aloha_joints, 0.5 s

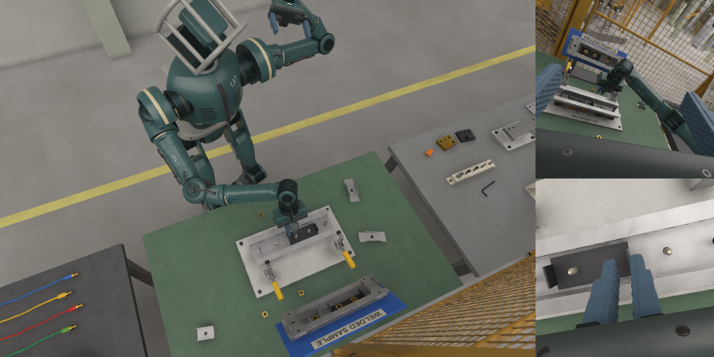R joints 75 7 -64 64 -134 95 62, 623 -55 976, 34 -9 -94, -26 -97 0, 12. L joints 44 77 66 139 -57 94 61, 171 274 1361, 88 -47 -7, -43 -85 31, 110. Torso joints 402. Base. Camera 825 -364 2067, -34 30 -89, 61 79 3
[0.767, 1.343, 1.157, 2.422, -0.992, 1.633, 1.070, 1.00, 1.306, 0.125, -1.112, 1.120, -2.332, 1.659, 1.082, 0.11, 0.402, 0.000, 0.000, 0.000]

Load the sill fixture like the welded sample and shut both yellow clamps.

[0.766, 1.343, 1.155, 2.423, -0.994, 1.632, 1.069, 1.00, 1.306, 0.124, -1.112, 1.117, -2.332, 1.657, 1.081, 0.11, 0.402, 0.056, -0.041, 0.000]
